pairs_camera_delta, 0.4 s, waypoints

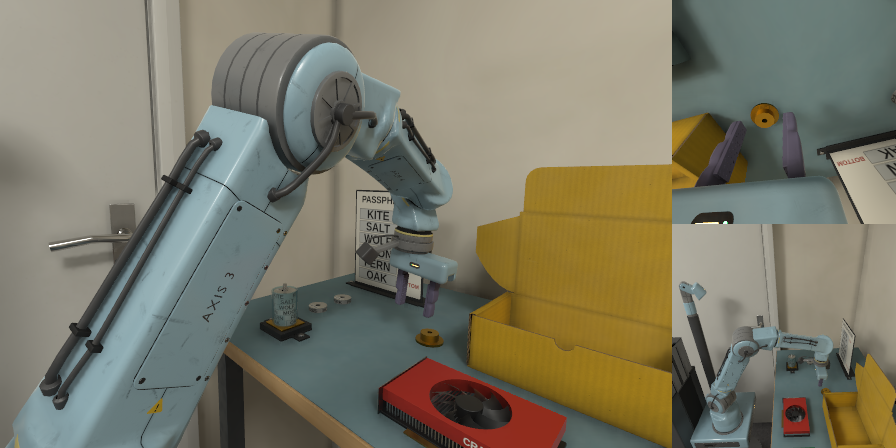R 117 128 582, -11 98 18, -68 -20 71, 45. Base. Camera 1125, 1 -99 -12

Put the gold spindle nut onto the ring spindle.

position x=+25 y=+14 z=-2 rotation rx=-0.7 ry=-33.6 rz=-10.9 grip=+1 | base forward=+0 left=+0 turn_left=+0.0
